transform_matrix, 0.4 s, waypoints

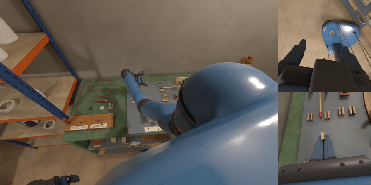R 541 -477 1009, -33 -65 -68, -90 45 1, 6. L 271 280 985, 0 0 -100, 0 -100 0, 94. Base. Head -38 53. Camera 89 -46 1713, 47 -37 -80, -62 -79 0
right matrix: -0.296 -0.895 -0.332 0.541 -0.615 0.445 -0.651 -0.477 0.731 0.011 -0.682 1.009; gripper: 0.006
left matrix: 1.000 0.001 0.000 0.271 0.001 -1.000 0.000 0.280 0.000 0.000 -1.000 0.985; gripper: 0.094
base: 0.000 0.000 0.000
head: -0.663 0.924

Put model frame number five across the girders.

right matrix: -0.065 -0.996 -0.067 0.538 -0.730 0.093 -0.677 -0.437 0.680 0.004 -0.733 1.069; gripper: 0.000
left matrix: 1.000 0.001 0.001 0.271 0.001 -1.000 0.000 0.281 0.001 0.000 -1.000 0.985
